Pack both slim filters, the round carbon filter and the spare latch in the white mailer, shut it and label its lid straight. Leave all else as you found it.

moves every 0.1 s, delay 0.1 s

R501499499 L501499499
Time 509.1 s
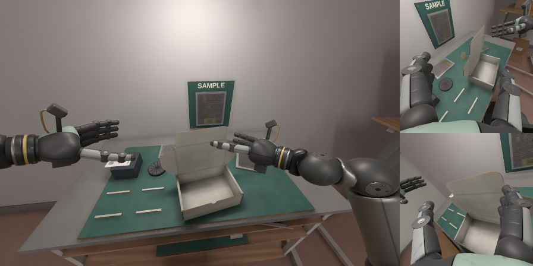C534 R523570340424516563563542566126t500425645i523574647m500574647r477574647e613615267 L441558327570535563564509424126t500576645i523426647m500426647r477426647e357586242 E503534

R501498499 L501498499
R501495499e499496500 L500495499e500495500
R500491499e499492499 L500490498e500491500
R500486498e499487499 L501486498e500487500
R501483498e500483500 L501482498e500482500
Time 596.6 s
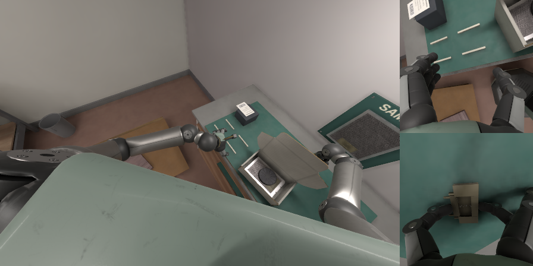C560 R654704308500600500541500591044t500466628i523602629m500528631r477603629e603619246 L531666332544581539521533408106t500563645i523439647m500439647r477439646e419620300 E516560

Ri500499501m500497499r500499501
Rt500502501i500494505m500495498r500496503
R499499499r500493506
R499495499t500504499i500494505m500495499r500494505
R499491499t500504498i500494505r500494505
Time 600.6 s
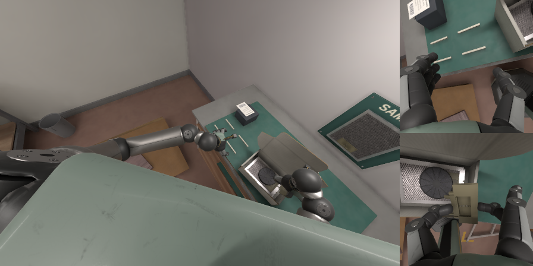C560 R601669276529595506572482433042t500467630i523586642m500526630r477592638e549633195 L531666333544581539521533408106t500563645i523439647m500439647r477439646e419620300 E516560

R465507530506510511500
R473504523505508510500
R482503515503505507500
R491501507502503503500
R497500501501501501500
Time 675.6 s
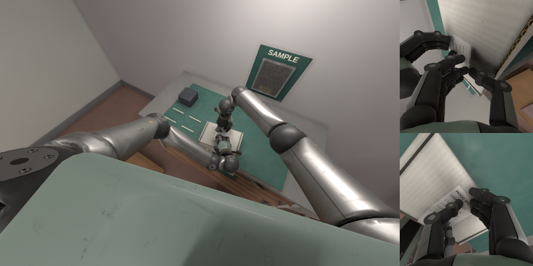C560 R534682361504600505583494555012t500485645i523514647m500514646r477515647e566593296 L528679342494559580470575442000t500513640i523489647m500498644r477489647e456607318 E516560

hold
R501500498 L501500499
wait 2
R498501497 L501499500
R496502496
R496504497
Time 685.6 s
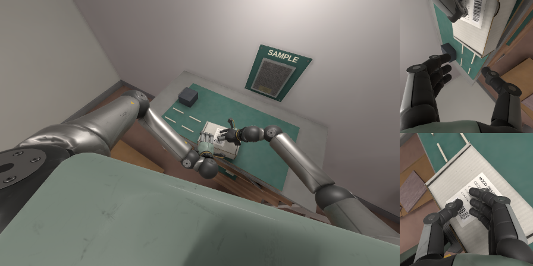C560 R531678348451578539580523555012t500484645i523514647m500514646r477512645e602616255 L503662332494559580470575442059t500540645i523463647m500463647r477462647e440591331 E516560

R498494495 L484496504e479496501
R494497486 L477494506e473491502
R490504477r500502500 L473493507e468489501
R492508481r500496498 L470492507e466487500
R496510490r500495498 L470492507e466487498
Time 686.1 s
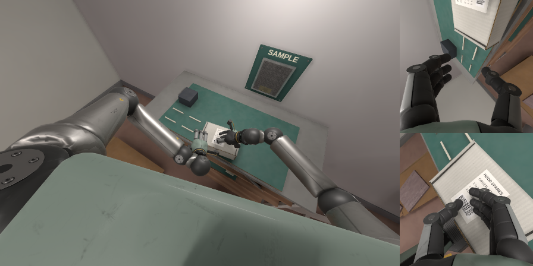C560 R529677343451578539581522555012t500484645i523514647m500514646r477520649e603617251 L494660335494559580470575442059t500540645i523463647m500463647r477462647e429587331 E516560

R497503496r500496499 L471493509e467486497
R495496498r500498500 L473494509e467487495
R488496504 L477494507e473488495
R481502507 L482495504e480491496
R485507505 L490497502
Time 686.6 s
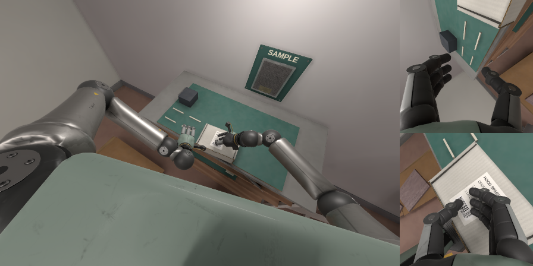C560 R526677342452578539581523555012t500484645i523514647m500514646r477514646e602618251 L479657339494560580470575442059t500540645i523463647m500463647r477462647e413580330 E516560

R494506501
R498499499r500503502
R496493499
R488495504r500504502e494498509
R481501507r500501500
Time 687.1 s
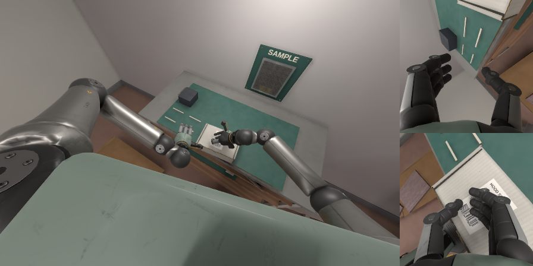C560 R522677343452578539581523555012t500484645i523514647m500514646r477513646e599618254 L477656341494559580470575442059t500540645i523463647m500463647r477462647e410578329 E516560

R485506505
R494507501
hold
Rr500503502
hold
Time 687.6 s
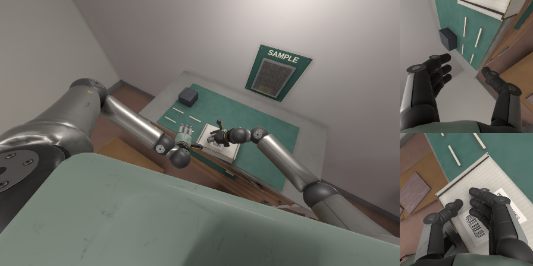C560 R516678346452578539581523555012t500484645i523514647m500514646r477512645e596619257 L477656340494559580470575442059t500540645i523463647m500463647r477462647e411578330 E516560

Rr500504503
R500503497t500498500i500502500m500502500r500508503
R500498497t500494500i500506500m500506500r500513504
R500491497t500491500i500509500m500509500r500518503
R503483498t500489500i500511500m500511500r500522502
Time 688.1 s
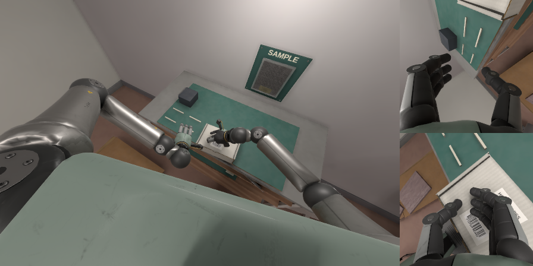C560 R516677346451578539580523555018t500481645i523517647m500517646r477517647e596619257 L477656340494559580470575442059t500540645i523463647m500463647r477462647e411578329 E516560

R506478497t500488500i500512500m500512500
R517477491501500499500t500488500i500511500m500511500r500508499 L500499498
R530477484r500501499
R540479480501500499500r500499499e533486480
R544481478501500500500e536483476
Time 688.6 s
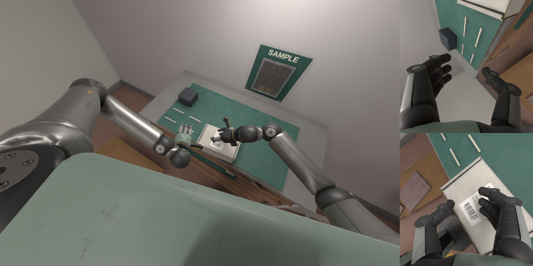C560 R526666341453579540581521555047t500467645i523532647m500532646r477534647e603616254 L477656340494559580470575442059t500540645i523463647m500463647r477462647e411578329 E516560

R543484478
R540485480500499502500
R529487484499499502500
R519489489498500501500
R508494494
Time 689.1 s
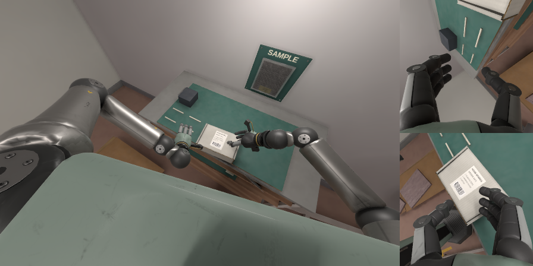C560 R545658331451578539580522555050t500465645i523533647m500533646r477533647e618607241 L477656340494559580470575442059t500540645i523463647m500463647r477462647e410578330 E516560

R501498498
hold
R500499500
hold
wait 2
R499499500
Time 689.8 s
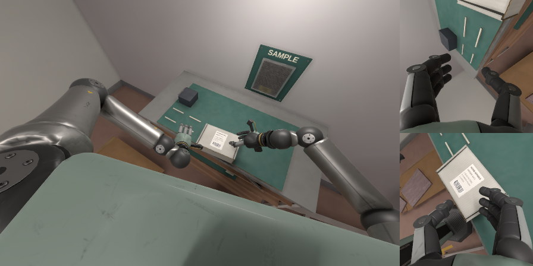C560 R547657330451578539580523555050t500465645i523533647m500533646r477533647e620606240 L477656340494559580470575442059t500540645i523463647m500463647r477462647e410578329 E516560

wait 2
R500499499
hold
R497503500
R490509502
R482517505
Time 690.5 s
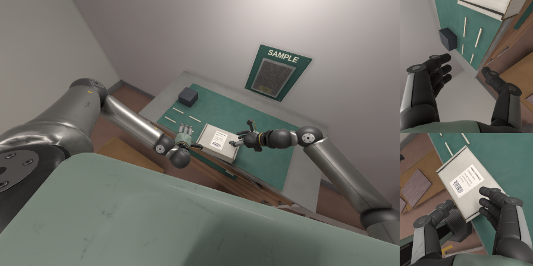C560 R547657331451578539580523555050t500465645i523533647m500533646r477533647e620606241 L477656340494559580470575442059t500540645i523463647m500463647r477462647e410578329 E516560

R475524507
R473527508
R474526507
R480522505
R489517502
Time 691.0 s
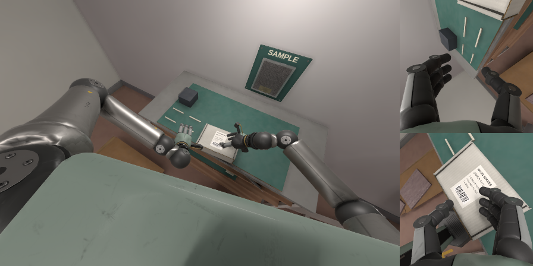C560 R535670335451578539580523555050t500465645i523533647m500533646r477533647e610614245 L477656340494559580470575442059t500540645i523463647m500463647r477462647e410578329 E516560

R496513501
R498511500
R500508500
R501504502
R503504505
